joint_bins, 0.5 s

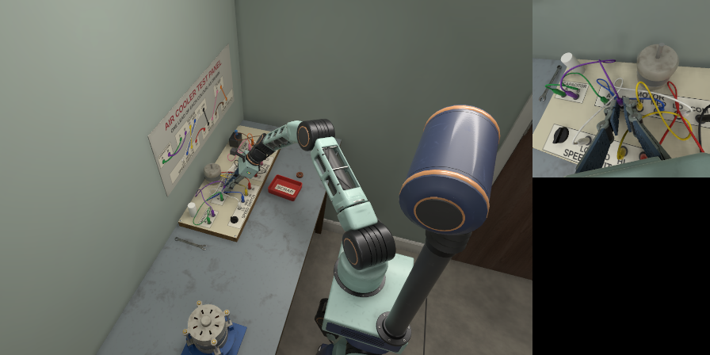R joints 52 66 13 72 40 38 -103, 615 -358 73, 55 24 -80, 41 -91 0, 11. Torso joints 428. Base. Camera 94 608 1245, 23 -65 -72, -95 -32 -2

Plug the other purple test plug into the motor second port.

129 130 128 127 128 127 127 0 128 128 128 128
